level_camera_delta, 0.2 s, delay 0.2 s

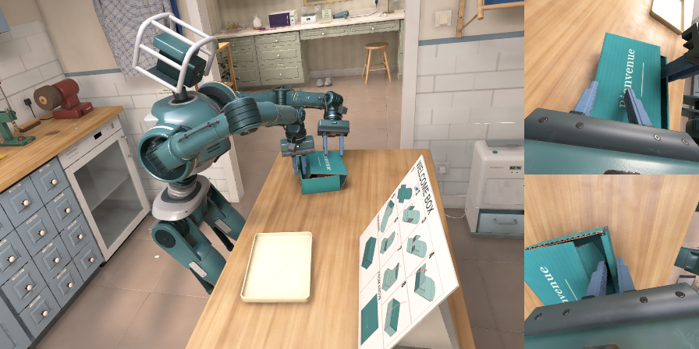R 37 660 1176, 0 100 0, -100 0 0, 18. L 167 646 1253, -14 69 -71, -98 -18 1, 45. Base. Camera 1607, -7 49 87, 99 15 0

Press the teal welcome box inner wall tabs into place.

R499517500500500500500 L499502500501500500499 B500500500
